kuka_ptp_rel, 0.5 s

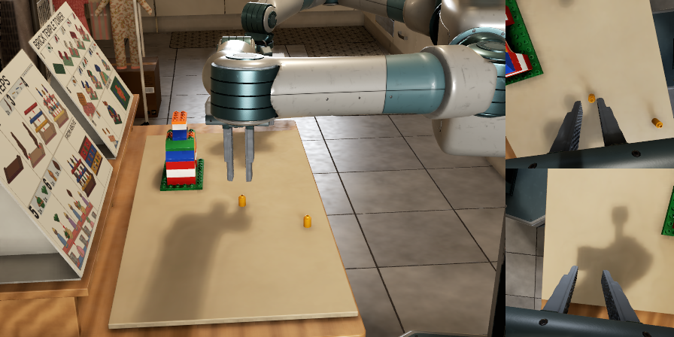R joints 95 49 -98 117 91 -85 -33, 534 -242 83, 0 0 -100, 98 19 0, 43. L joints 95 30 -98 114 -88 83 -4, 531 94 84, 0 0 -100, -100 -4 0, 28. Torso joints 635. Base. Camera 289 1445 711, 14 -90 -41, -99 -15 -2

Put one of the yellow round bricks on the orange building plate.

R: PTP_REL {A1 0.02, A2 -0.03, A3 0.00, A4 0.02, A5 0.01, A6 -0.02, A7 0.05}
L: PTP_REL {A1 -0.84, A2 0.08, A3 -0.61, A4 0.06, A5 -1.11, A6 -0.65, A7 0.09}
